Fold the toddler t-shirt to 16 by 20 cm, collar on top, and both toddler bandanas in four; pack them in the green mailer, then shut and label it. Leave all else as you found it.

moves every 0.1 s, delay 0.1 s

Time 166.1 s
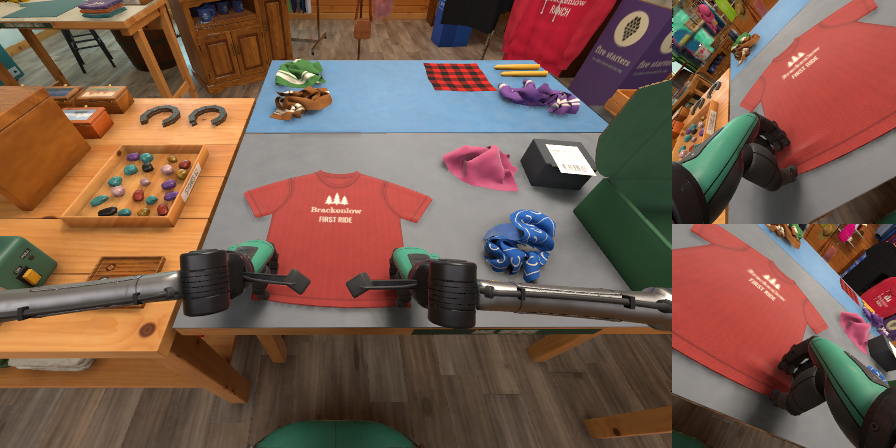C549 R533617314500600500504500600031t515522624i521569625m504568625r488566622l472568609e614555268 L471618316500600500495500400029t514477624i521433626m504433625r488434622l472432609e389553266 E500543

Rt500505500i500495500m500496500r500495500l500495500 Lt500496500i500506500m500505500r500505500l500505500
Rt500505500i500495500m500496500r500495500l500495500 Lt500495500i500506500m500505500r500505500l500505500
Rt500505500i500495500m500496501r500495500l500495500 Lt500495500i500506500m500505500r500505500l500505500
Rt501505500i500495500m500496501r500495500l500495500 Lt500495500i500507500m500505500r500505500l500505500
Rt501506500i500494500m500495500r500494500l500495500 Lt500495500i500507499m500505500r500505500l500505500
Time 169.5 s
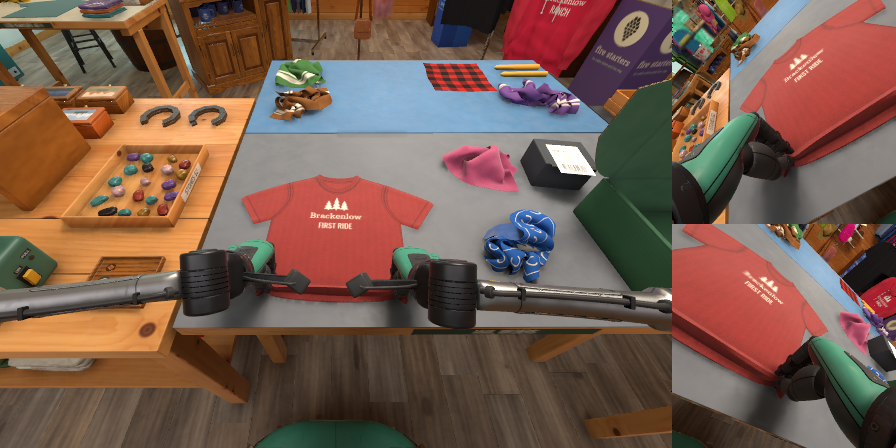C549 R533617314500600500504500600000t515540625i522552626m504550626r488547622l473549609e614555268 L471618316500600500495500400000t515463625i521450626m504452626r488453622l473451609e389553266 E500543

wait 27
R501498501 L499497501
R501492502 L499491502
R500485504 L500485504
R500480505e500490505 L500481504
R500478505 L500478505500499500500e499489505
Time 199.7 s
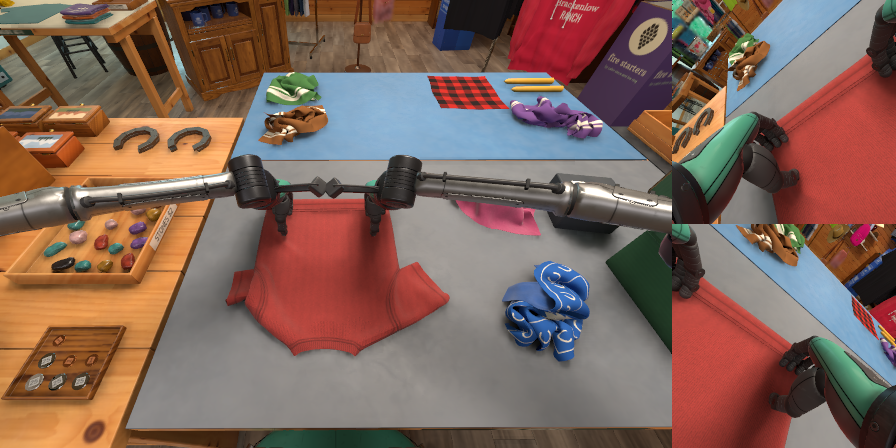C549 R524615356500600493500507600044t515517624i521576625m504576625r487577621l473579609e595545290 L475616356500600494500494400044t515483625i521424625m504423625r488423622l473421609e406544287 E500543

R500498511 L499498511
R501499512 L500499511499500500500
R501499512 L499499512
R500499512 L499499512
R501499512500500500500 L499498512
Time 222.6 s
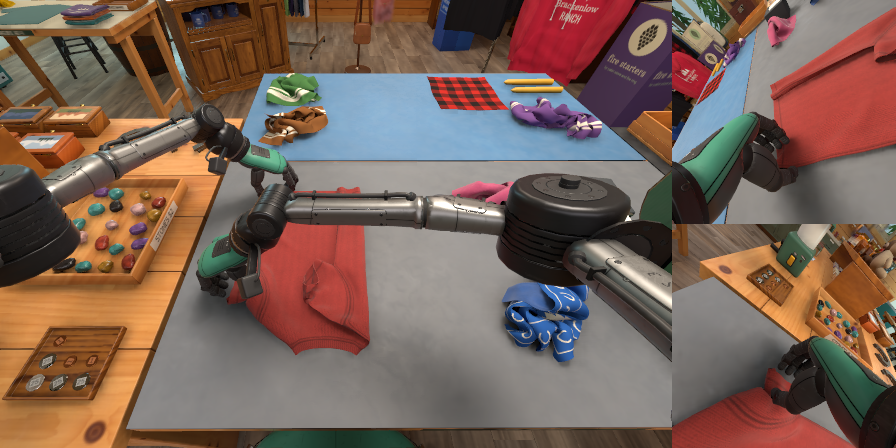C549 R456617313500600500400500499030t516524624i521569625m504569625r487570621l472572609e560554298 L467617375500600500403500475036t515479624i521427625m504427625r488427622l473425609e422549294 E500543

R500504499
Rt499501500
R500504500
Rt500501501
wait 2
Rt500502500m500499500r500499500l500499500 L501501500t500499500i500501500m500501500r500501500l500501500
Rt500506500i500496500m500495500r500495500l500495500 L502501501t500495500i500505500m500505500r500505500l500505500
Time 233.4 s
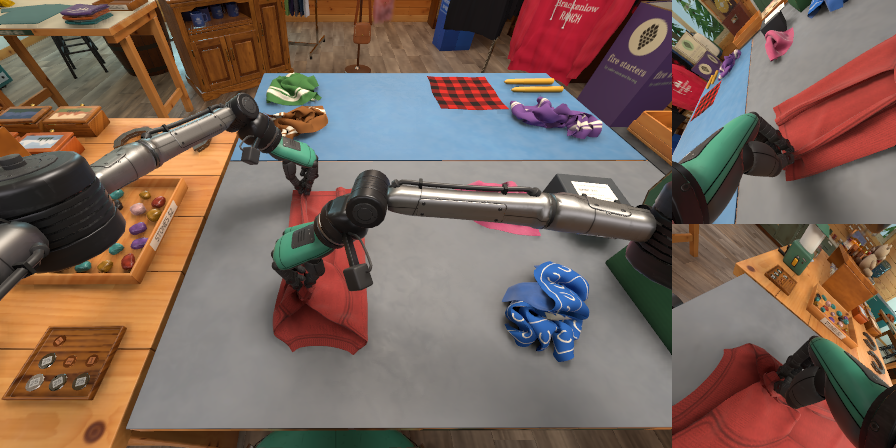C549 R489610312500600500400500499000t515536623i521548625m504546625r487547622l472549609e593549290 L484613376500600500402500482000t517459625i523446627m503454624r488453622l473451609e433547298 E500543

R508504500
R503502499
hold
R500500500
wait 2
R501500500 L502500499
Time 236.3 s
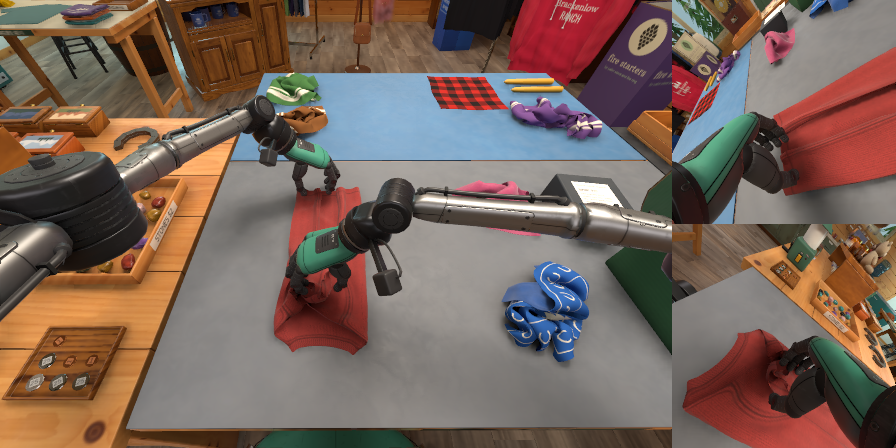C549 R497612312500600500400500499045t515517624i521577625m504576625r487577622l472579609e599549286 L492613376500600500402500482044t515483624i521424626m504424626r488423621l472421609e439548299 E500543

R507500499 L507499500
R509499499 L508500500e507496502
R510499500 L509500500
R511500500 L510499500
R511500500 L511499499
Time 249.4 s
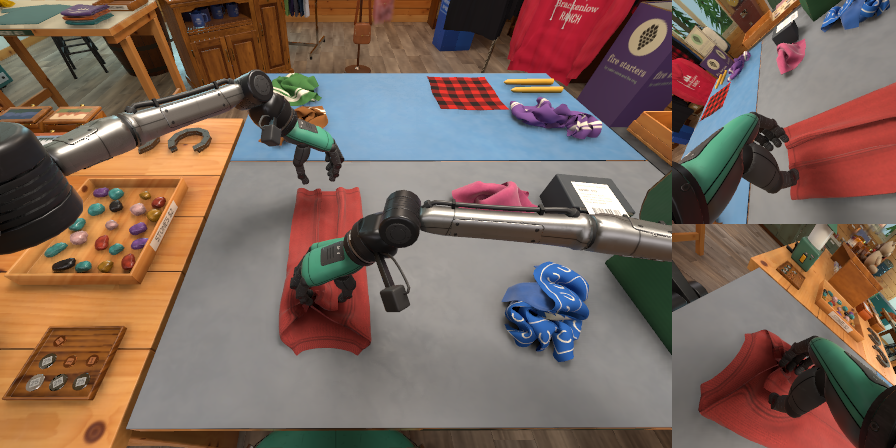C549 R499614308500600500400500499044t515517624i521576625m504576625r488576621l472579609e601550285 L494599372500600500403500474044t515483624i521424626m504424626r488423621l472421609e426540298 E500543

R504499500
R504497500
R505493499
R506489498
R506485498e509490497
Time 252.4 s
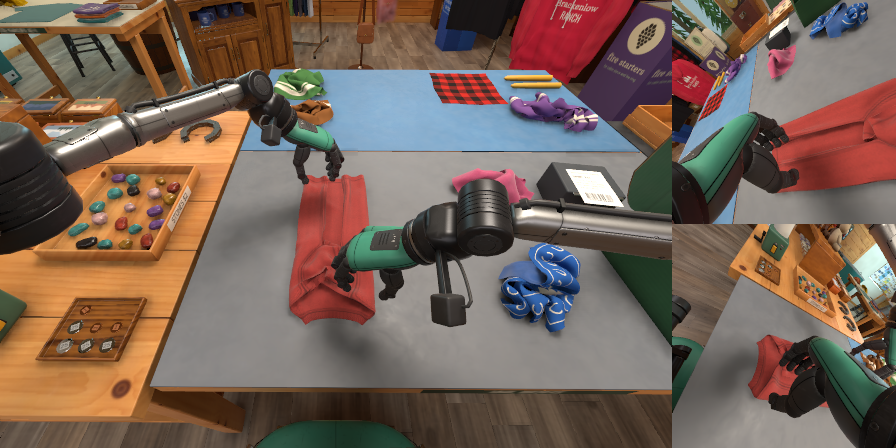C549 R515599305500600500406500534044t515517624i521576625m504576625r488576621l472579609e618541271 L494599372500600500403500474044t515483624i521424626m504424626r488423621l472421609e426540299 E500543

hold
hold
R501499499500502500500t500503500i500497500m500497500r500497500l500497500 L497498493500498500500t500499500i500501500m500501500r500503500l500503500
R503499500500504500500t500509499i500496499m500498499 L494499487500495500500t501492499i500504499m500503499
R504500502500505500500t500502500i500498500m500498500r500498500l500499500 L491500483500493500500t500498500i500503500m500503500r500502500l500501500
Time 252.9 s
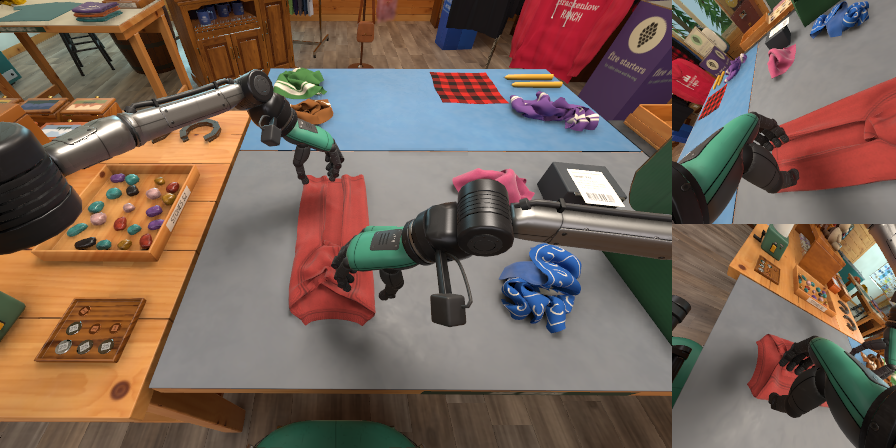C549 R516599305500600500406500535041t515519624i521575625m504575625r488575621l472577609e618541270 L493599370500600500404500472043t515482624i521424626m504424626r488425621l472423609e423539297 E500543

R504500502500506500500t500507499i500496500m500498500l500499500 L490500481500493500500t500493499i500504499m500502499l500501500
R505500502500507500500t501515497i500492499m500495499 L490499478500492500500t501486497i500508499m500504499
R505500501500508500500t500498500i500501500m500499500 L490499475500491500500t500502500i500499500m500501500
R505500501500509500500t499493501 L490499473500490500500i500497501m500499501e471488484
R505501501500509500500i500505501m500502501 L489500471500489500500
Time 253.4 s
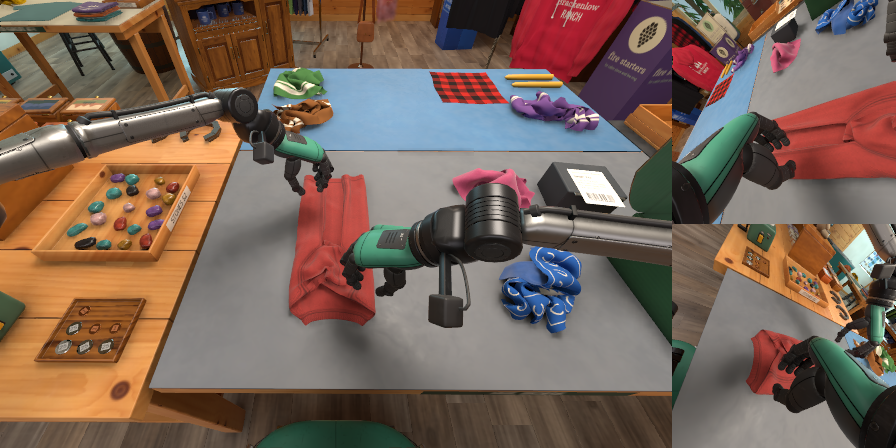C549 R518600306500600500412500548032t515525624i521572625m504572625r488574621l472576609e619541267 L488599358500600500410500457033t515476624i521428625m504428625r488426621l472424609e408536290 E500543

R504501501500510500500 L490500470500489500500
R503501501500510500500m500501500 L492500469500489500500
R503501501500510499500 L494500468499488500500
R503502501500510499500 L496500467499487500500
R502502501501511500500 L498500466499487500500
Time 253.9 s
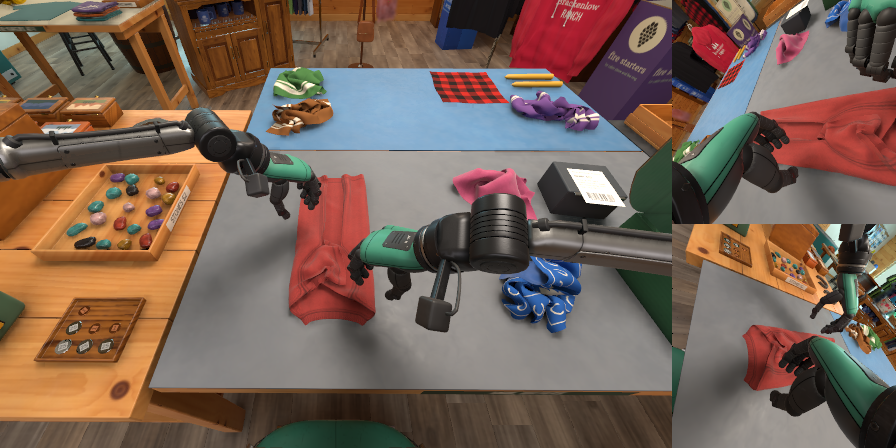C549 R520600306500600500422500562038t515521624i521573625m504573625r488574621l472576609e620542266 L484599343500600501421500439038t515480624i521427626m504427625r488426621l472424609e397531281 E500543

R502503500500511500500 L500501465500488500500e488497487
R501503500500511500500 L501502464500488500500
R501503500500510500500 L502504463500488500500
R500504500500510500500 L502506463499487500500
R500503500500510500500 L503505465499488500500
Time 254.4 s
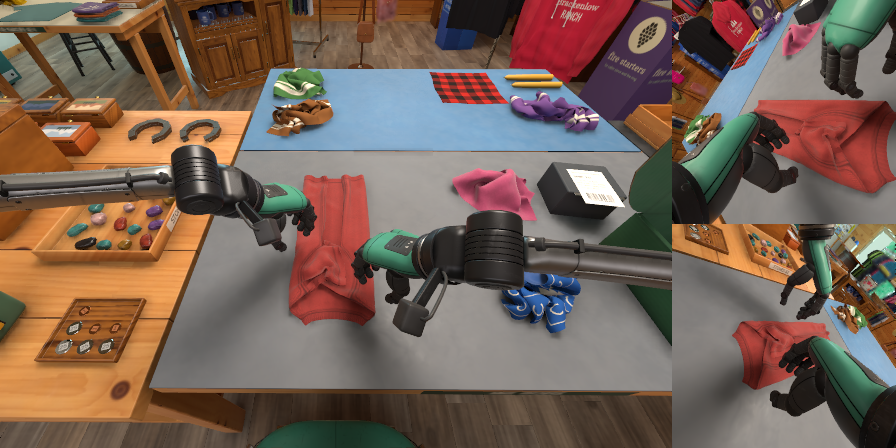C549 R521602307500600500433500574038t515521624i521573625m504573625r488574621l472576609e619545266 L484601326500600501434501425038t515480624i521427626m504426625r488426621l472424609e391533275 E500543

R500504500500510499500 L503506468499489500500
R500504500500510499500 L503508471500489500500
R499507499500509500500 L504509475500489500500e501507502
R499509498500508500500 L504509479500491500500
R498512497500507500500 L504510484500493500500
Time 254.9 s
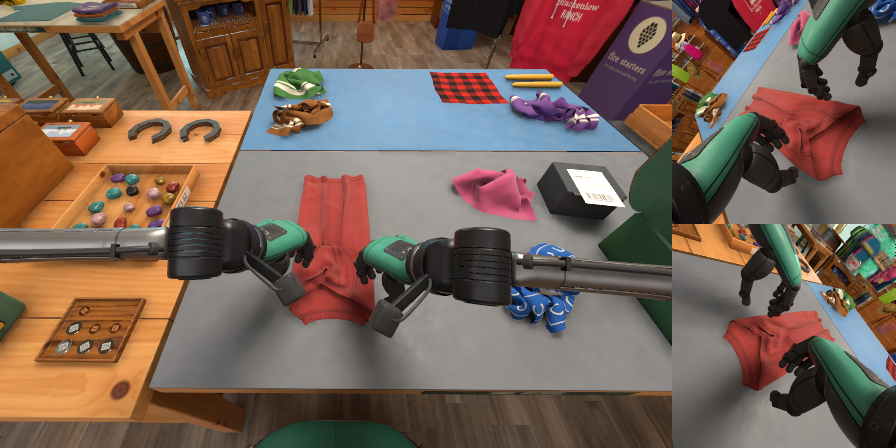C549 R521605306500600500447500585038t515521624i521573625m504573625r488574621l472576609e617548268 L485604311500600501450501414038t515480624i521427626m504426625r488426621l472424609e391537274 E500543

R497513498500507500500e494507505 L504513487499495500500
R497513498500506500500 L504515490499497500500
R498511498501505500500 L503515492500498500500
R499507498 L502510495
R499503499500501500500
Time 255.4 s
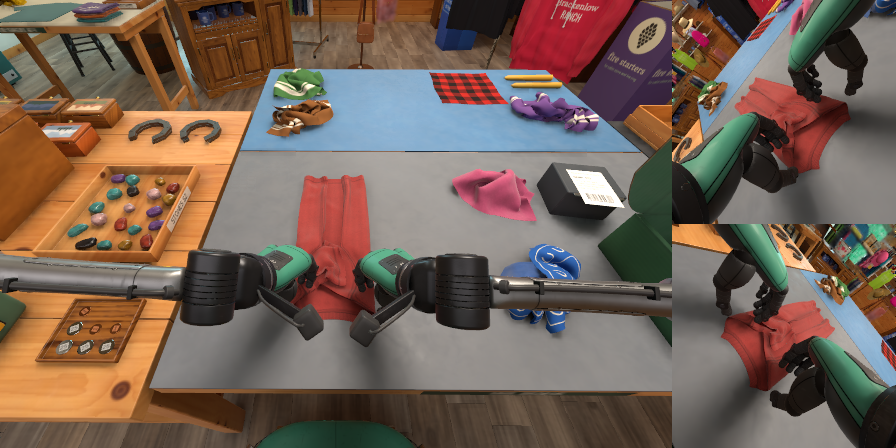C549 R519611305500600500456499590038t515521624i521573625m504573625r488574621l472576609e615552269 L487611306500600500456500410038t515480624i521427626m504426625r488426621l472424609e393542275 E500543

hold
hold
hold
R499502499 L499502500
R497504499501500500500 L498505500501500500500
R496507499502500501500 L498508499502500499500
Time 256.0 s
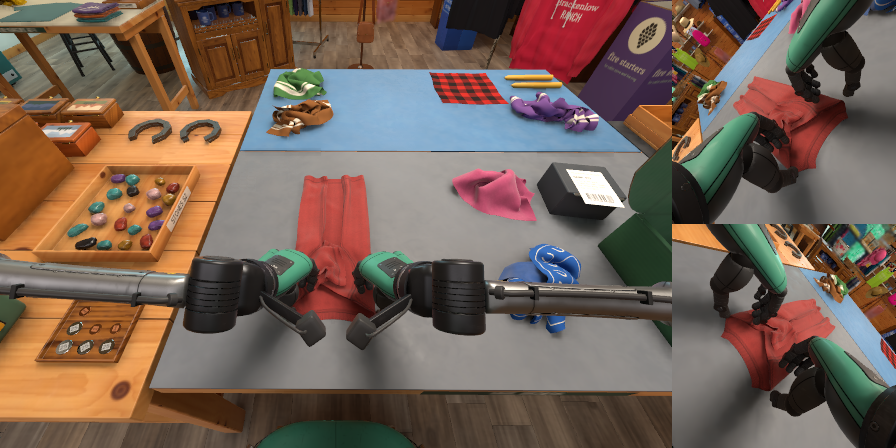C549 R519612305500600500456500590038t515521624i521573625m504573625r488574621l472576609e614553270 L487612306500600500456501410038t515480624i521427626m504426625r488426621l472424609e393542275 E500543

R497508500502500501500 L498510499503500499500
R499510499502500501500 L499511499
R499510500 L500510500
R500509500 L500509500
R500507500 L500507500
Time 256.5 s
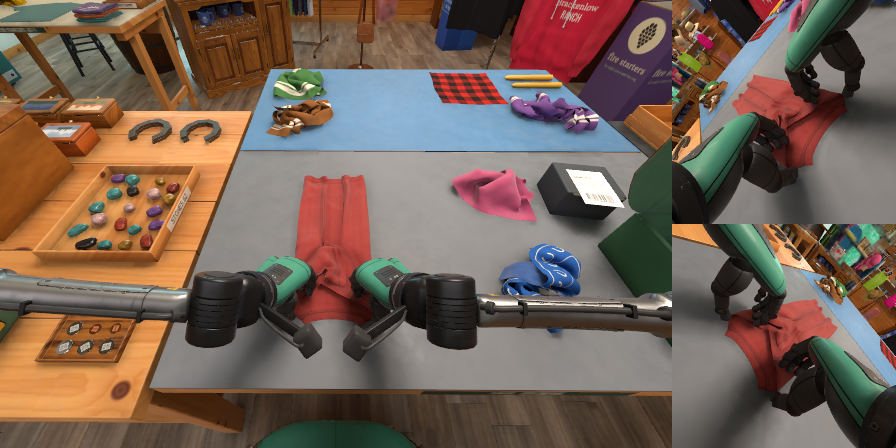C549 R518616306499600503456496590038t515521624i521573625m504573625r488574621l472576609e613556269 L487617306501600503456504410038t515480624i521427626m504426625r488426621l472424609e393545274 E500543

L500504500
hold
hold
R500502501t500504500i500495500m500496500r500495500l500495500 L500502501t500496500i500506500m500505500r500505500l500505500
R500502502 L500501503
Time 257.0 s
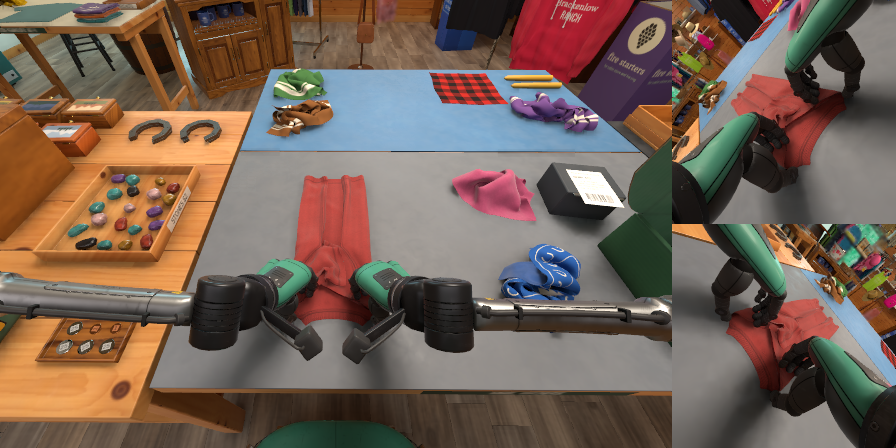C549 R518617306498600504456496590034t515522624i521571625m504572625r488571621l472573609e613556269 L487618306501600504456504410034t515478624i521430626m504429625r488429622l472427609e393546274 E500543

R500502503t500504500i500495500m500496500r500495500l500495500 L500501503i500506500r500505500l500505500
R501502503t500504500i500494500m500496500r500495500l500495500 L499502503t500497501i500506500m500504501r500505500l500505500
R501502503m500496501r500495500l500495500 L499502503t500497501i500506500m500504501r500505500l500505500
R501502504t500503500i500494500m500496501r500495500l500495500 L499501503t500496500i500507499m500504500r500505500l501506500
R501502504t500504500i500494499m500496500r500495500l500494500 L500502503t500494499i500507499m500505500r500505500l501506500
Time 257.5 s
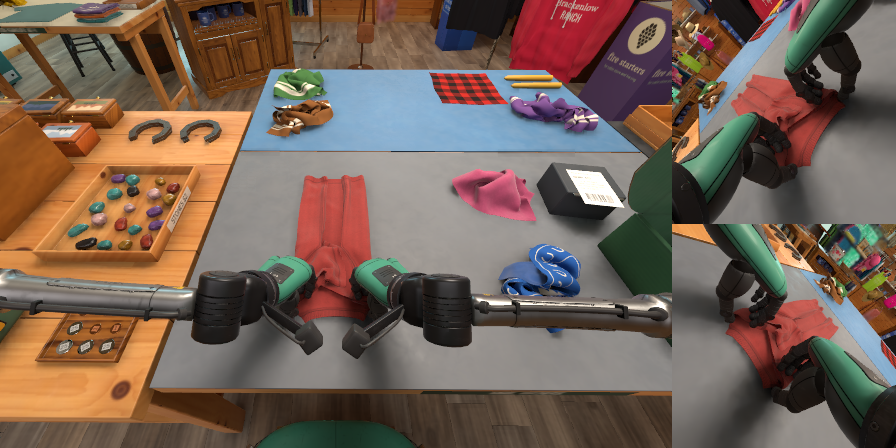C549 R517617307498600504456496590024t515527624i521565626m504566625r488564621l472566609e613556270 L487618308501600504456504410023t515474625i521437626m504435625r488435622l472434609e393546275 E500543

R501502504t500504500i500494500m500495500r500495500l500494500 L500502504t500494500i500506500r500505500l500506500
R501502503t500504500i500495500m500496500r500495500l501494500 L499501504i500504500m500504500r500505500l500505500
R501502503t500504500i500495500m500496500r500495500l501494500 L499501504t499496500i500505500m500504501r500505500l500506500
R501502503t500504500i500494500m500496500r500495500l500494500 L499502504t499494500i500506500m500504501r500505500l500506500
R501502504t500505500i499494499m500496500r500495500l500494500 L499502504t499494500m500504501r500505500l500506500
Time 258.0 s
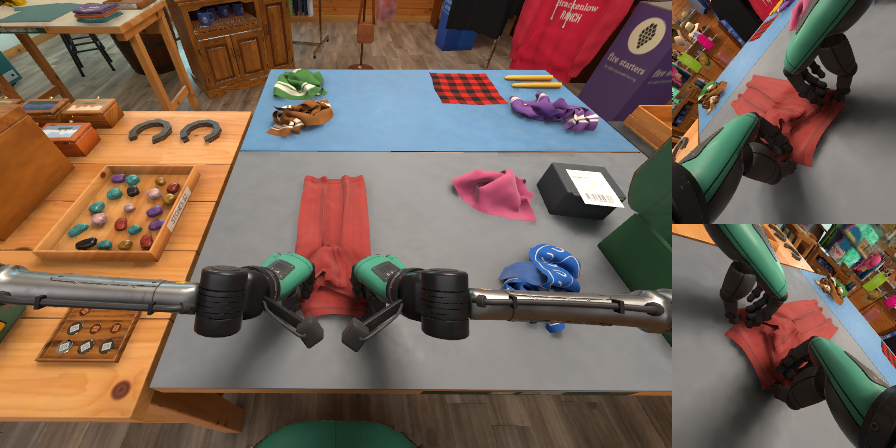C549 R517617309498600504456496590010t516533624i522558626m504559625r488556622l472556610e613556270 L487618310502600504456504411007t515466625i521447626m504443625r488444622l472445610e393546275 E500543

Rt499505500i499493499m500496500r500495500l500494500 Lt500494499i500506499m500504500r500505500l500506500
Rt499505500i500493499m500496500r500495500l500494500 Lt499493499i500506498m500505500r500505500l500505500
Rt500506500m500496501r500495500 Lt499493499i500505499m500505500r500505500
Rt500507499i500494499m500496500r500495500 Lt499498499m500502500r500505500
Rt500508499i499499499m500495500 Lt501481493i498509496m500504498
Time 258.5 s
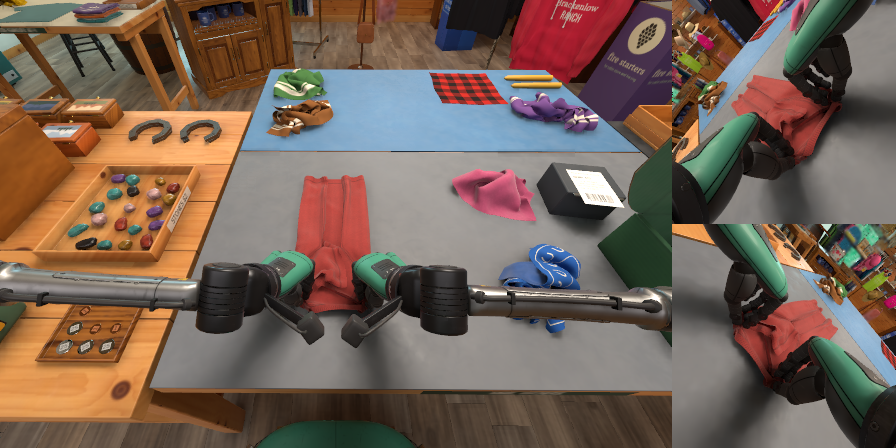C549 R517617310498600504456496590003t515536626i522553626m504554626r488548622l472549610e612556270 L487618310502600504456504410001t516464625i522451625m504447625r487451622l472451610e393545276 E500543

Rt500503499i499499499m500494499 Lt503466484i497518492m500509496
Rt500512496i499493497m500497498 Lt506455475i497523488m501512494
Rt502528488i498483494m500493496
Rt505542478i498476490m501489494 Lt506458475i497525487
Rt506545474i498473487m501487493 Lm499511494
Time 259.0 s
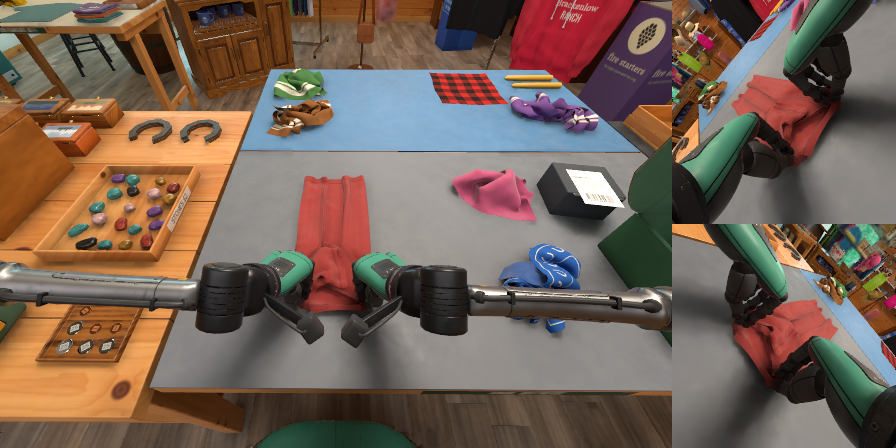C549 R517617310498600504456496590001t514537625i519553626m504553625r488547622l472549610e613556270 L487618310501600504456504410000t515460624i521450626m506447625r487452622l472451610e394545275 E500543

Lt506458475m499512494
hold
hold
Rt506545474
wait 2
R500498501 L500498501499500500500
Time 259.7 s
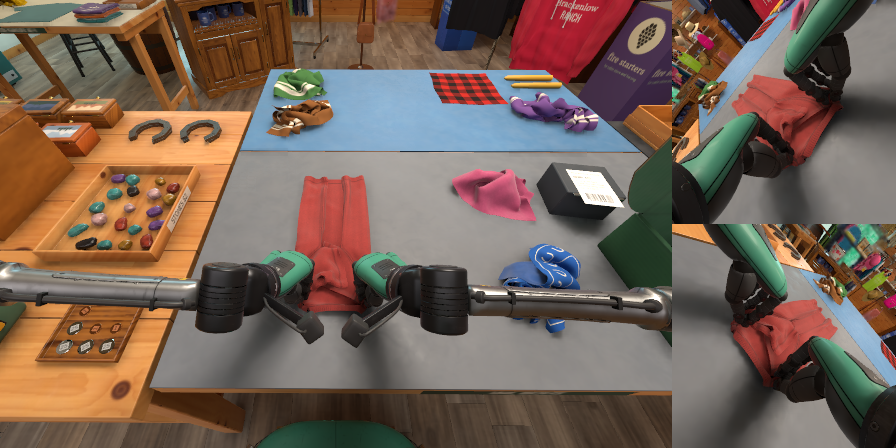C549 R518617310498600504456496590000t516538625i522552626m505553625r488547622l472549610e613556270 L487618310501600504456504410000t515459624i521451625m507447625r487453622l472451610e393545275 E500543

R500494502498500499500 L500493502e500493503
R500489505e499492507 L500488504498500501500
R500486506498500499500 L500485505
R500483508 L500483507498500501500
R500484509498500499500 L500483508
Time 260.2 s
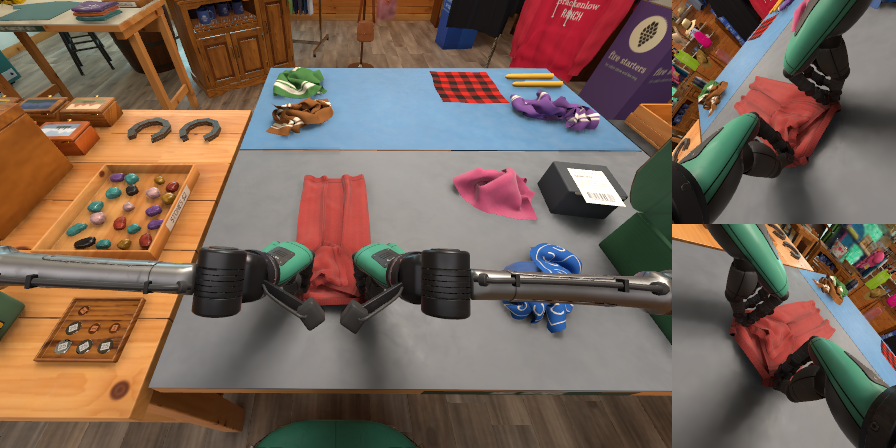C549 R517610312500600501456499590000t516538625i522552626m505553625r488547622l472549610e612552272 L487611312500600501456501410000t515458624i521451625m507447625r487453622l472451610e393541277 E500543

R500484512 L500483511
R500484515 L500483514
R500483517 L500484517
R500484519 L500484519
R501486520 L500486520
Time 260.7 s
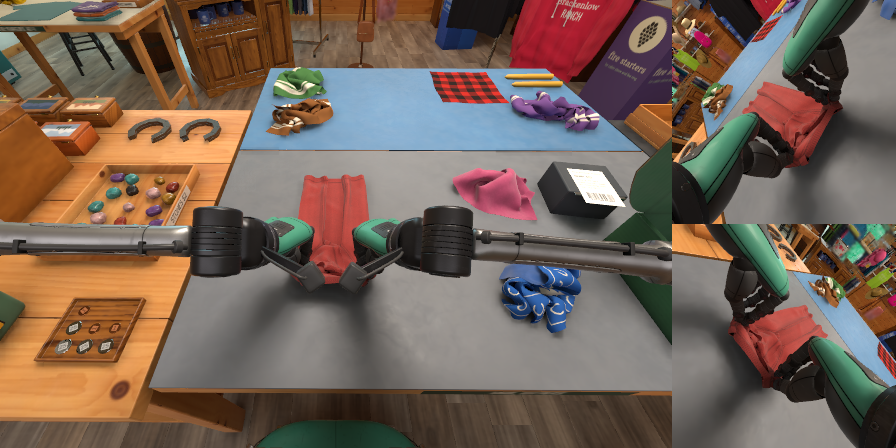C549 R518603320500600500456500590000t516538625i522552626m505553625r488547622l472549610e611548275 L487603320500600501456501410000t515458624i521451625m507447625r487453622l472451610e394537278 E500543

R500488521 L500487521e504490505
R501490521 L500490521
R501491521 L500491521
R501493521 L500492521
R500493521 L500492521
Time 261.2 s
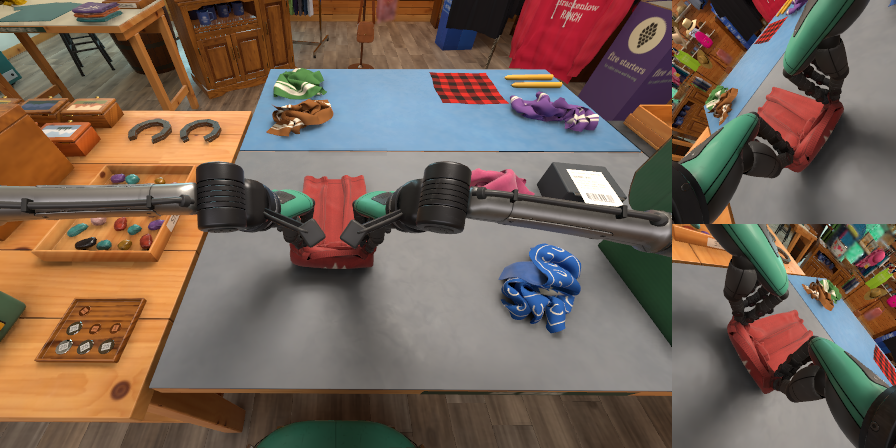C549 R518598330500600500456500590000t516538625i522552626m505553625r488547622l472549610e609546278 L487599330500600500456500410000t515458624i521451625m507446625r487453622l472451610e396533280 E500543

R500494521 L500494521
R500495520 L500495520
R500496518e495495506 L500496519
R501497517 L500497517
R501498515 L500498515
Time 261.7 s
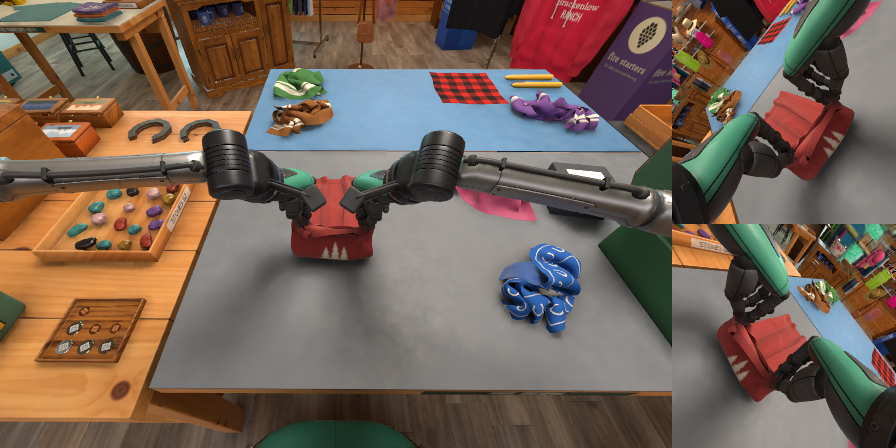C549 R518596340500600500456500590000t516538625i522552626m505553625r488547622l472549610e606545282 L487597340500600500456500410000t515458624i521451625m507446625r487453622l472451610e399533283 E500543

R500499512 L500499512
R500499507 L500499507
hold
hold
hold
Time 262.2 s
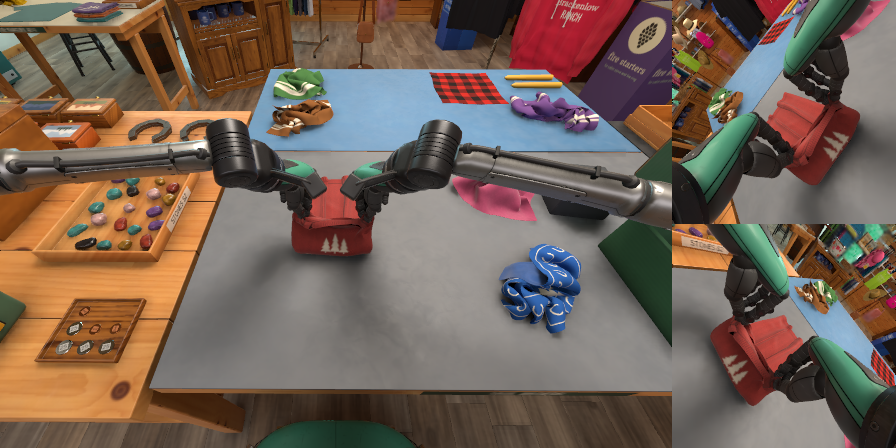C549 R518596343500600500456500590000t516538625i522552626m505553625r488547622l472549610e605545283 L487596343500600501456501410000t515458624i521451625m507446625r487453622l472451610e400533284 E500543

hold
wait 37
R500500504 L500500504
R500500509 L500500509
R500500513 L500501513e505497505
R500501515 L500501515
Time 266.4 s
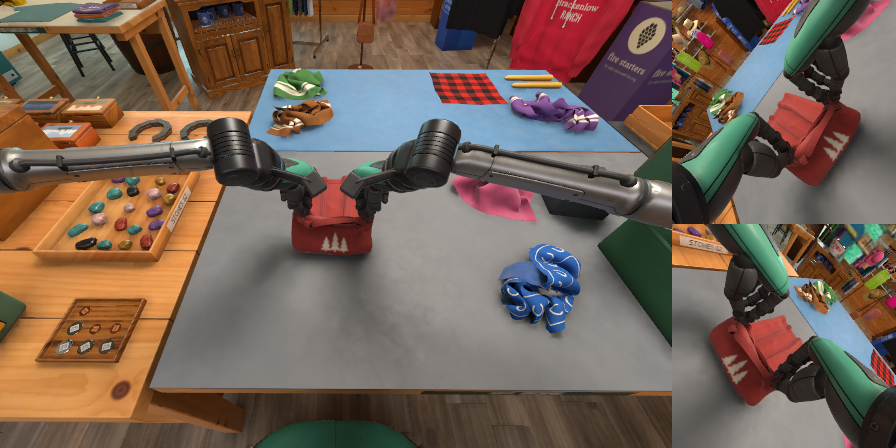C549 R518596346500600500456500590000t516538625i522552626m505553625r488547622l472549610e604545284 L487596346500600500456501410000t515458624i521451625m507446625r487453622l472451610e401532285 E500543

R500502516 L500501517
R500502518 L500501517
R500503519 L500503518
R500503519 L500504519
R500504520e491498506 L500504520
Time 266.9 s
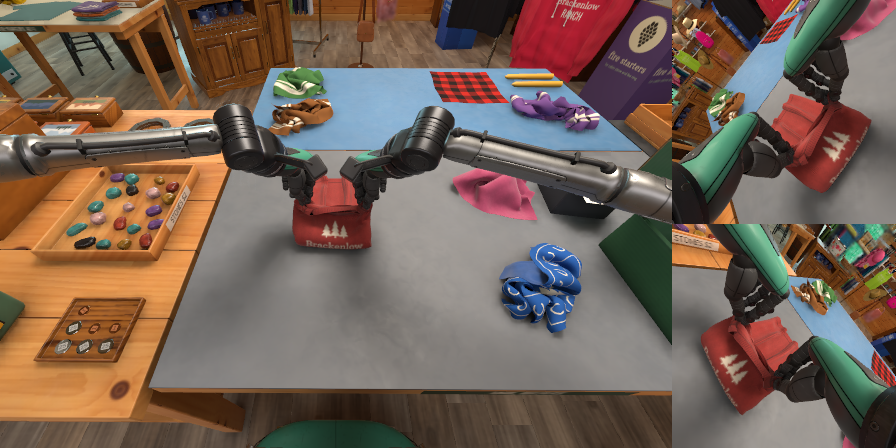C549 R518597354500600500456500590000t516538625i522552626m505553625r488547622l472549610e600545286 L487597354500600500456500410000t515458624i521451625m507446625r487453622l472451610e405532288 E500543

R500505520 L500504521500500500500
R501506520 L500506520
R500509519 L500509520
R500510519 L500510519
R500511518 L500510518
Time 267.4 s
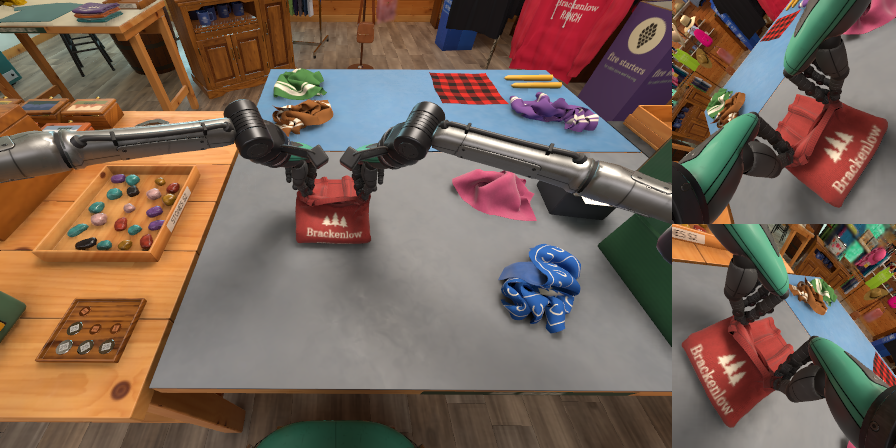C549 R518601364500600499456501590000t516538625i522552626m505553625r488547622l472549610e595547290 L487601364500600500456500410000t515458624i521451625m507446625r487453622l472451610e411535292 E500543

R501511517 L500511516
R501510515 L500511515
R500510512 L500511513
R500511510 L500510511
R500510508 L500510508
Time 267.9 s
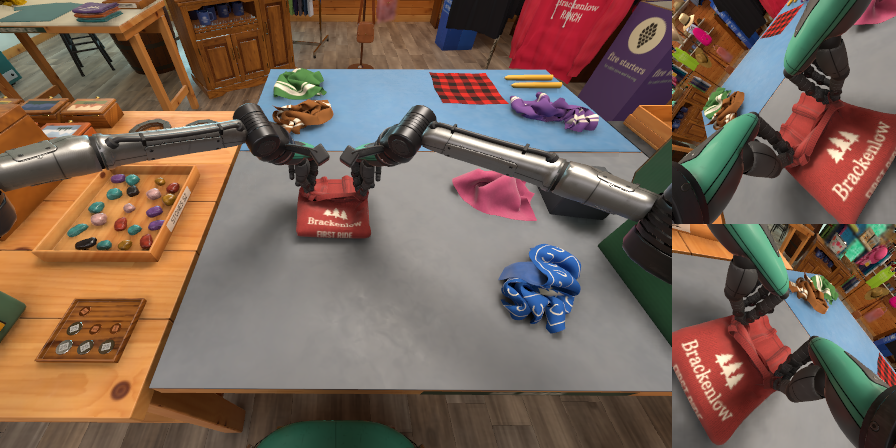C549 R518606372500600500456500590000t516538625i522552626m505553625r488547622l472549610e590549292 L487607372500600500456500410000t515458624i521451625m507446625r487453622l472451610e416538294 E500543

R501508507 L500508506e506501503
R500504504 L501504503
L500501502
hold
hold
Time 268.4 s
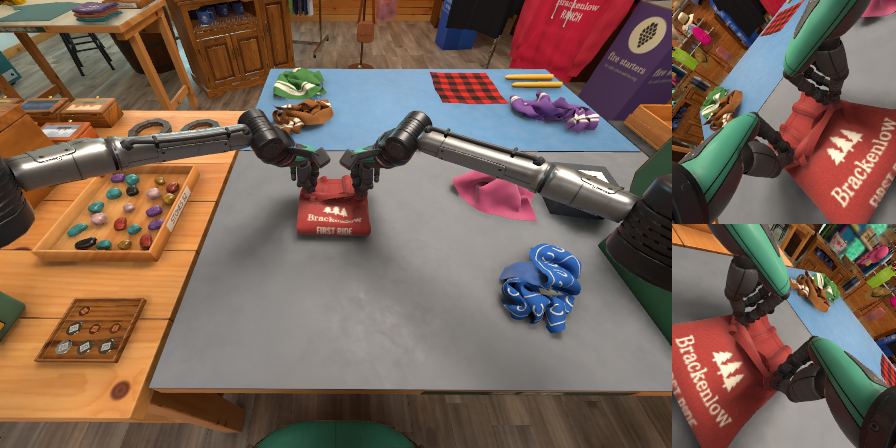C549 R518609374500600500456500590000t516538625i522552626m505553625r488547622l472549610e588550292 L488609374500600500456500410000t515458624i521451625m507446625r487453622l472451610e418539295 E500543

hold
R500502501t505541477i497477488m499489494r500502500l500502500 L500502500t505464479i497521489m498512494r500499500l500499500
R500504502t502522490i499493497m499499498r499508500l499509501 L500504502t502483491i499506496m497503497r499492500l499491501
R500504502t500497498i499509499m499510499r500516501l499515501 L500504502t500506499i501489500m497491500r500484500l499485501
R500502503t499488499i499515500m500514500r500520501l500516500 L500501503t500515501i499483500m498487500r500482500l501485500
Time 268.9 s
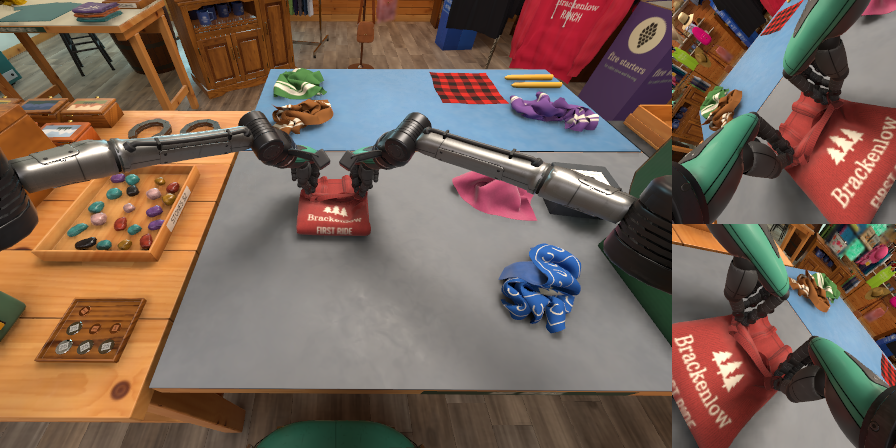C549 R518611375500600500456500590004t516539623i521557626m504559625r487558622l471560610e588550292 L487611375500600500456500410000t515459622i522445625m505442625r487441622l471440610e418539295 E500543

R500501503t499485500i499516499m500513500r501512500l501509499 L501500502t500519502i499483500m499486501r501488500l501489499
R499500502i500509500m500507501r500506499l501506499 L501500502t500513501i499490500m499493500r500494500l501494499
R499500502t500496500i500502499m500501500l501504499 L501500502t500504500i500497500l500496499
R499499503i500498500 L501499503i500501500m500501500r500499500
R499499504 L501500504
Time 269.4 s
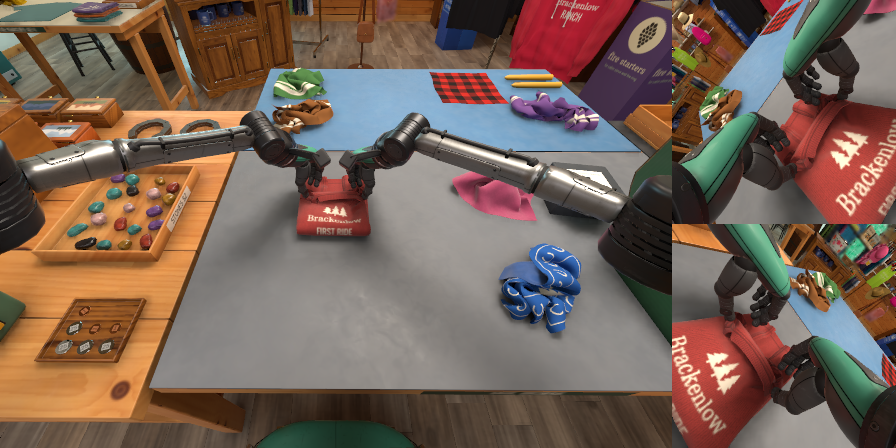C549 R518611376500600500456500590028t515526624i521568625m504568625r487568621l473569609e586550293 L488611376500600500456500410027t515474624i521432625m504432625r487432622l472431609e420540295 E500543

R499500504 L500500504
R500500505r500498500l500499500 L500500505
R500500506t500505499i500497499m500499499r500494500l500495500 L500499507
R500500509t501510498i500495498m500497499 L500500509
R499500511t500499500i500499500m501500500r501500500l500499500 L500500511
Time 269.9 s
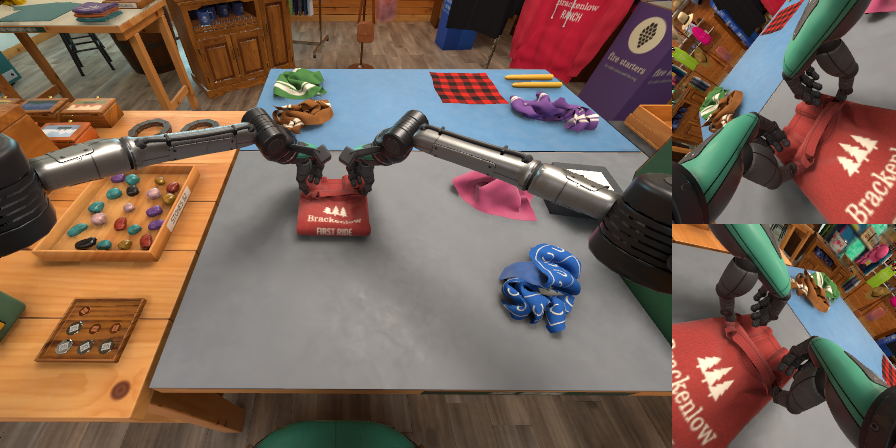C549 R518611380500600500456500590018t515532623i521564624m504566624r487563622l473565609e584551294 L488611380500600500456500410026t515474624i521433625m504433625r488432622l472430609e422540296 E500543

R500500513t500496502i500503501m500501501r500505500l500504500 L500500512
R500499513e489496505 L500500513
R501499514t500498501 L500500514
R500499514 L500500514
R500500513 L500499513
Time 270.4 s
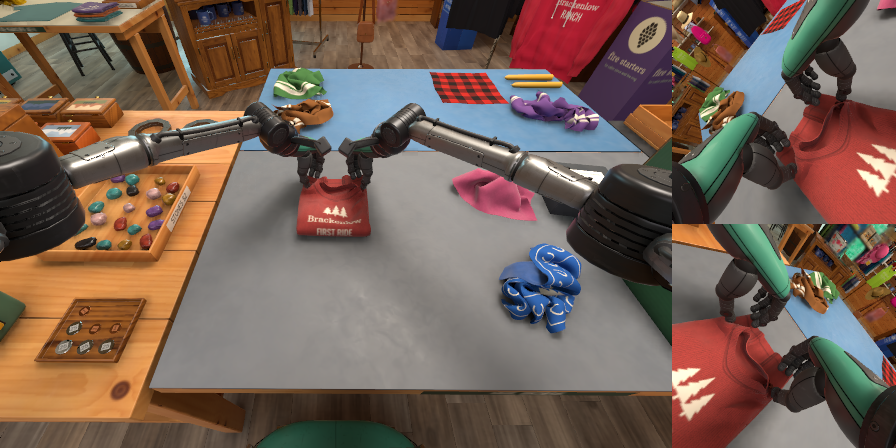C549 R518611386500600500456500590026t515526625i521567625m504567625r487568622l472570609e577550296 L488611386500600500456500410026t515474624i521433625m504433625r488432622l472430609e428542298 E500543

R500500511 L500500511
R500500509 L500500509
R500499507 L500499507
R500496505 L499495505
R501492503 L499492503
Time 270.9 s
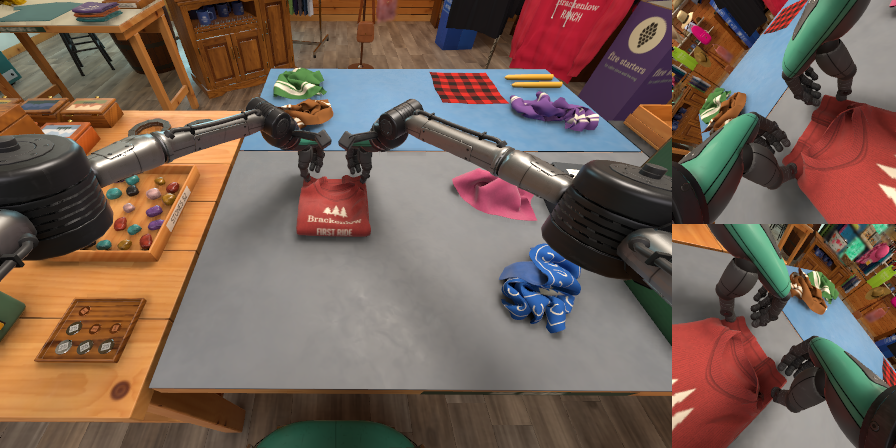C549 R518610390500600500456500590026t515526625i521567625m504567625r487568622l472570609e572549298 L488610391500600500456500410026t515474624i521433625m504433625r488432622l472430609e433543299 E500543

R503488502 L497488502
R504485501 L497486501
R504485500501501500500 L496485499500499500500
R504487498500502500500 L496486497500498500500
R506488495500503500500 L494487496500497500500e489489499
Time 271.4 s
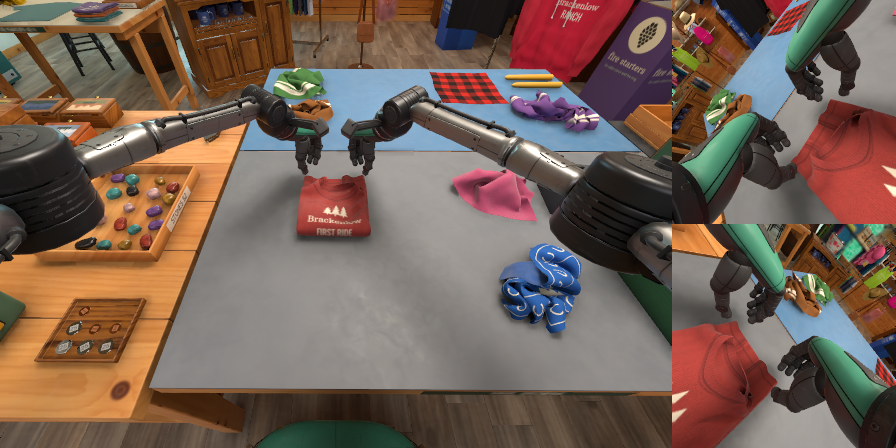C549 R520604390500600500458500591026t515526625i521567625m504567625r487568622l472570609e575547298 L486604391500600501458500409026t515474624i521433625m504433625r488432622l472430609e430540299 E500543

R507488493500503500500 L493488494e487488498
R508488491500503500500 L492488491500498500500
R509488489 L491488489500498500500
R510488488500502500500 L490488488500497500500
R510489487500502500500 L490489487
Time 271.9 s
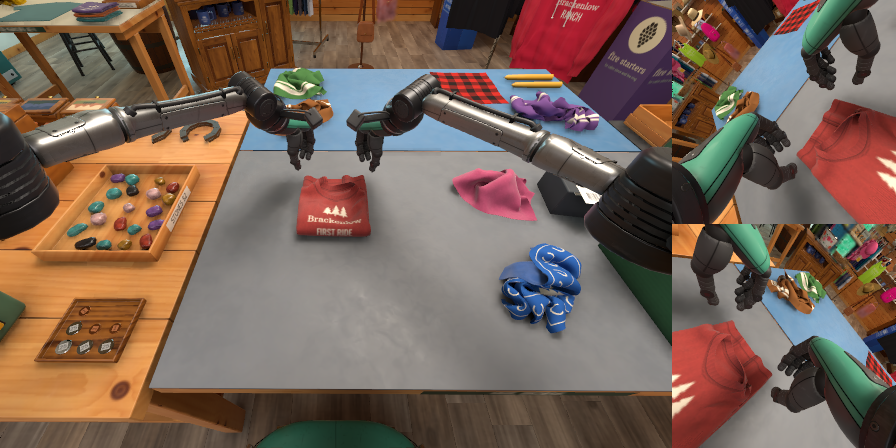C549 R524598386500600501462499592026t515526625i521567625m504567625r487568622l472570609e584545295 L482598386500600501462501408026t515474624i521433625m504433625r488432622l472430609e422535297 E500543

R506493491 L494493491499498500500
L498497496
R500500499499500500500
hold
R500500500
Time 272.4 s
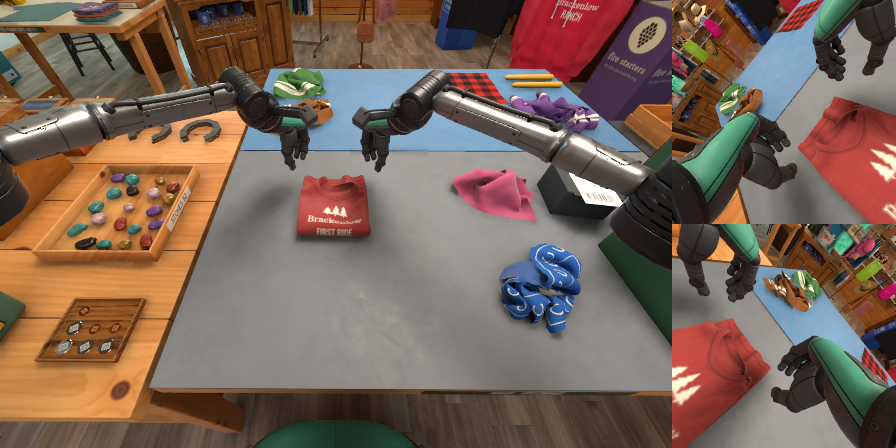C549 R526597384500600500463500593026t515526625i521567625m504567625r487568622l472570609e587544294 L481597384500600500463500407026t515474624i521433625m504433625r488432622l472430609e419534296 E500543

R498500497e500496501
R495502491499500499500
R492503486498500499500
R491505484497500499500
R490505483497500499500
